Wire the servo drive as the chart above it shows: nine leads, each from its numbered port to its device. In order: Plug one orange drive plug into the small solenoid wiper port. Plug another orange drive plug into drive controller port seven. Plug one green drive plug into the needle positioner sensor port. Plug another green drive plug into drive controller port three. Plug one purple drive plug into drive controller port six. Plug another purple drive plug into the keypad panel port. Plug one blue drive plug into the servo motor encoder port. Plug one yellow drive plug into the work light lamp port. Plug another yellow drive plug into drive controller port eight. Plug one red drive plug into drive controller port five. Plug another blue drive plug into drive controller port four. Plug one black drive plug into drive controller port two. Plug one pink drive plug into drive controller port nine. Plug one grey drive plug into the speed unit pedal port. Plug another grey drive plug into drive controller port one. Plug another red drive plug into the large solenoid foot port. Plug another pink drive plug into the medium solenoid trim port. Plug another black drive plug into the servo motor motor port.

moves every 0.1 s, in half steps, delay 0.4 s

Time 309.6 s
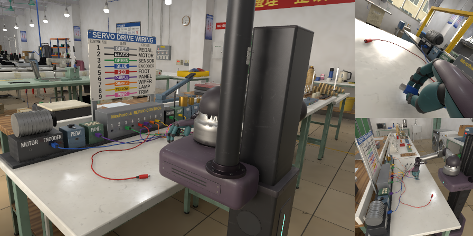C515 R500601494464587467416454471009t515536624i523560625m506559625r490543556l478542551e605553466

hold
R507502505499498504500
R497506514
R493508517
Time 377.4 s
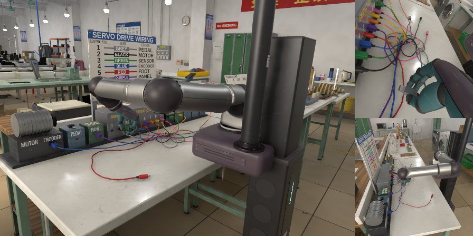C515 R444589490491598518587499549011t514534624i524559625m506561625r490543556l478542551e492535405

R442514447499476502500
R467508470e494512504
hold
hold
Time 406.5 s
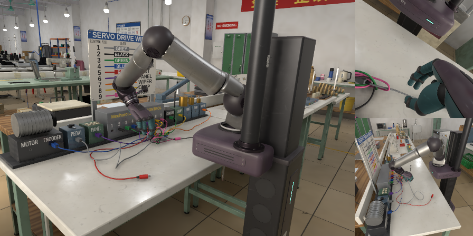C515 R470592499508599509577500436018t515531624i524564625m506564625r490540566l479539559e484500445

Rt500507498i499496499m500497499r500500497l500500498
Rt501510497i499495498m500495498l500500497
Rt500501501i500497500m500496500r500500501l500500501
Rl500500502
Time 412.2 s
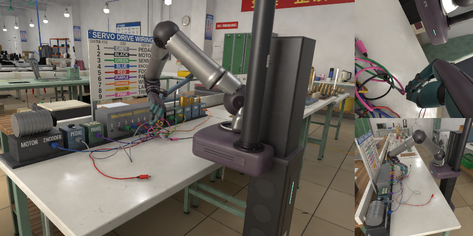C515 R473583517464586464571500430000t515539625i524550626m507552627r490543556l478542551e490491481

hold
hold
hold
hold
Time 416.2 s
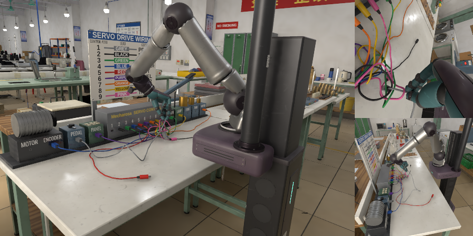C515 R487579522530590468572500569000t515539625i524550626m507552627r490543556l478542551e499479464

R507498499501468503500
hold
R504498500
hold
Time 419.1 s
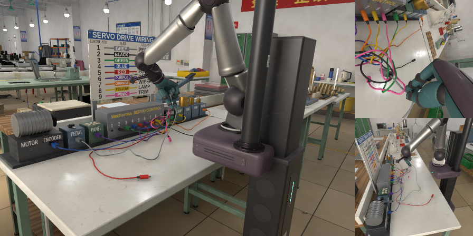C515 R495564514542589483538500592000t515539625i524550626m507552627r490543556l478542551e525464456

R506512507500542500500
R506512507499544502500
R507512505499544502500
R505512504499544502500
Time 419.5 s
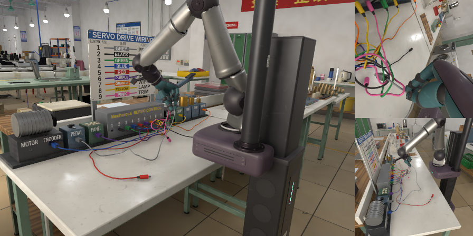C515 R495566515537589474558500581000t515539625i524550626m507552627r490543556l478542551e517468457

R505512504500542500500
R504512506498542499500
R507512505498542499500
R506512507499542502500
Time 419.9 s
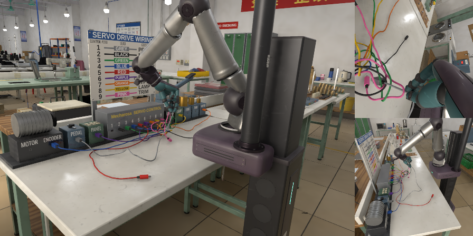C515 R495568515529589466576500564000t515539625i524550626m507552627r490543556l478542551e511471460

R507512505500542500500
R505512504500542500500
R505512504500544500500
R505512504499544502500
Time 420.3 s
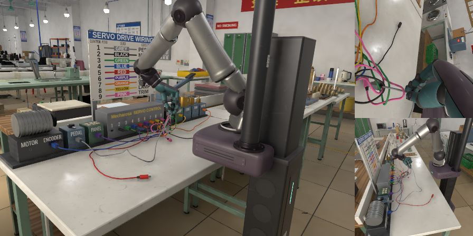C515 R495571516519589459591500541000t515539625i524550626m507552627r490543556l478542551e505475464

R507512503499544502500
R507512503500542500500
R505512504500542500500
R503512510504540501500
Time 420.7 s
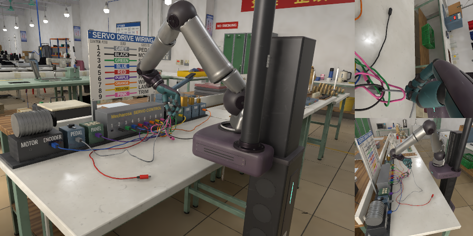C515 R495573516510589456598500521000t515539625i524550626m507552627r490543556l478542551e502477467

R499510514507538503500
R493508523514534503500
R486506531519528506500
R483504538524522505500
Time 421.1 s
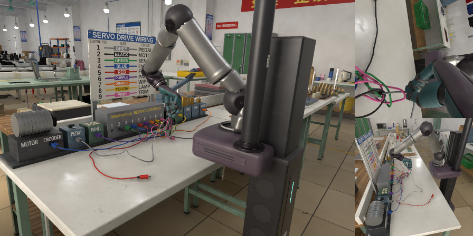C515 R495575517497589455600500494000t515539625i524550626m507552627r490543556l478542551e499480472

R480504539526520506500e490508494
R480504539526518504500
R478504539526518504500
R478504539526518504500
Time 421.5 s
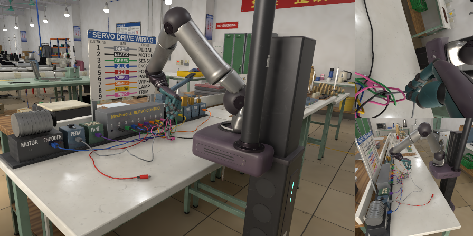C515 R493577521488592464597503475000t515539625i524550626m507552627r490543556l478542551e498481474

R478504534526518504500
R474510517521518502500
R467514497513518499500
R465518480508518497500
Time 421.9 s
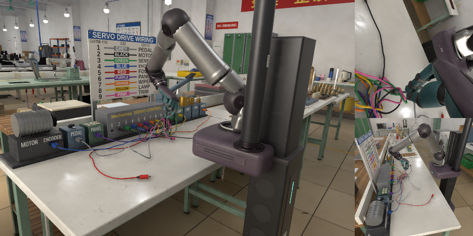C515 R490578527483596477594509467000t515539625i524550626m507552627r490543556l478542551e497482473

R464518471504516495500
R466518467502516494500
R466518467501516496500
R464518466500516496500
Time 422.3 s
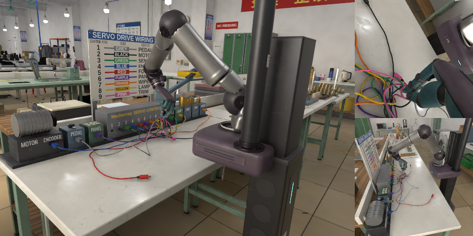C515 R484580531481598492590514458000t515539625i524550626m507552627r490543556l478542551e494485471

R465520464500516496500
R465520464500514496500
R465518464500514496500
R466518467500514496500
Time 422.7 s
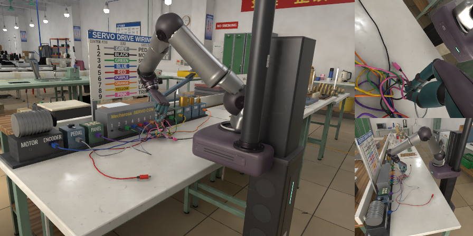C515 R479583527483598495586513451000t515539625i524550626m507552627r490543556l478542551e492487469

R467516470499516497500
R478512478
R490506487500506500500
hold
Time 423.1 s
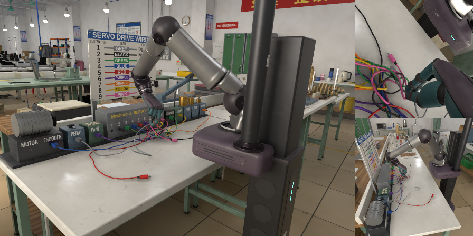C515 R473586521485599496582510444000t515539625i524550626m507552627r490543556l478542551e489490467

hold
hold
R506500500508494497500
R510504502514488491500
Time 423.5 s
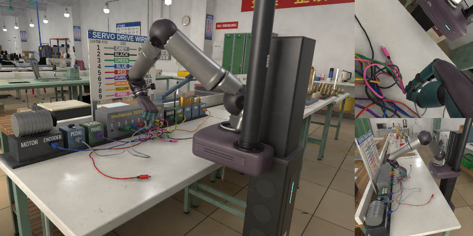C515 R468589517487599497578509438000t515539625i524550626m507552627r490543556l478542551e487492466

R513506501522484487500
R514506501525482486500
R516506502526480489500
R516506502524480488500
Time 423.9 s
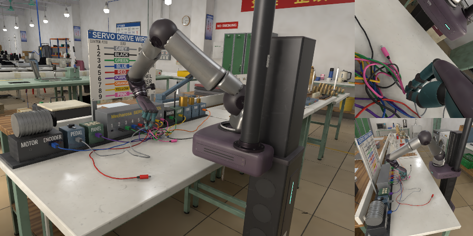C515 R468589517487599498578509439000t515539625i524550626m507552627r490543556l478542551e487492465

R517506500526480489500
R517506500526480489500
R517506500528480490500
R516506502527480491500
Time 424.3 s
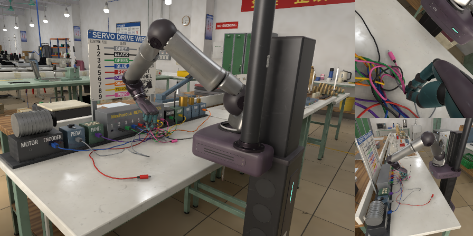C515 R471590518494599512586511449000t515539625i524550626m507552627r490543556l478542551e487493456

R516506502527480491500
R517506500525480491500
R516502502522482489500
R514498501516484487500
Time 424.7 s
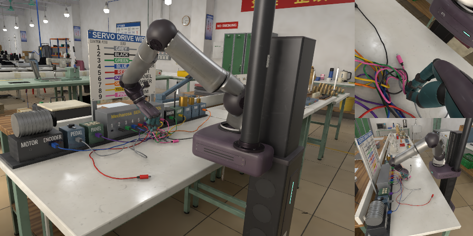C515 R473591518498597526591512461000t515539625i524550626m507552627r490543556l478542551e487495447

R514494503509486482500
R514490503504488480500
R512488503502490479500
R512486503500492478500
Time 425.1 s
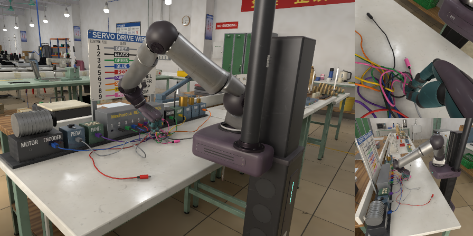C515 R475592519499593537595512472000t515539625i524550626m507552627r490543556l478542551e488496441

R512486503502490479500
R512486503502490479500
R512486503502490479500
R510486502502490479500
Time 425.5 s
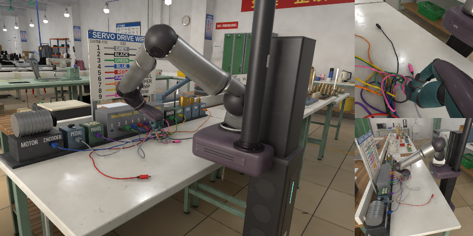C515 R478590520507591541598501480000t515539625i524550626m507552627r490543556l478542551e487500438

R499484497500488483500
R486480492496484488500
R474476490492482493500
R470474488491482494500
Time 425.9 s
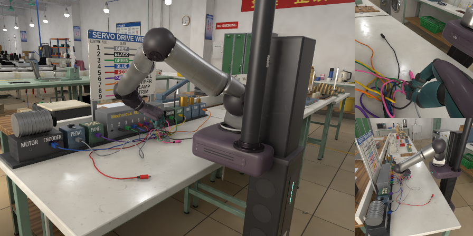C515 R479588520515589542598491485000t515539625i524550626m507551627r490543556l478542551e486502436

R468474487491482494500
R468474487491480494500
R467474487492480493500
R467474485492480493500
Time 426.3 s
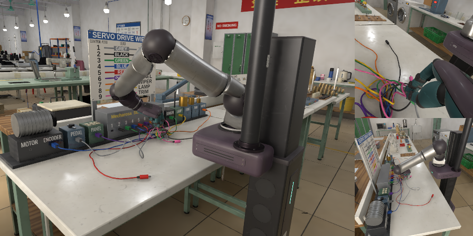C515 R478586519518589543598483493000t515539625i524550626m507551627r490543556l478542551e486502435

R467474485492480493500
R470476488491482494500
R480482492493486495500
hold
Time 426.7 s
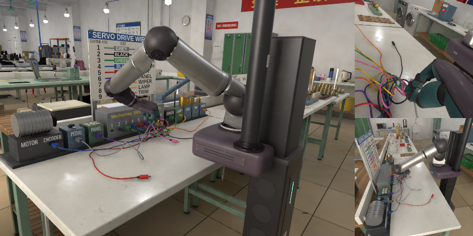C515 R472581517517590540598479505000t515539625i524550626m507552627r490543556l478542551e488500434

hold
hold
hold
R514504497499492508500
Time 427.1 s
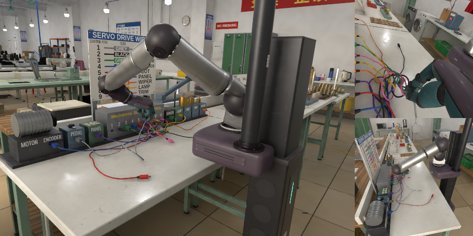C515 R466578515517591537596476516000t515539625i524550626m507551627r490543556l478542551e489499434

R528512494498482516500
R538516491497474523500
R543518489495472524500
R542518491495472524500
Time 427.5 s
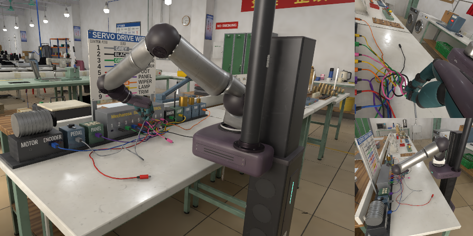C515 R466578514517591537595476518000t515539625i524550626m507551627r490543556l478542551e490498433

R544520492493470523500
R548520493493470519500
R554522494490470513500
R559524493489472506500
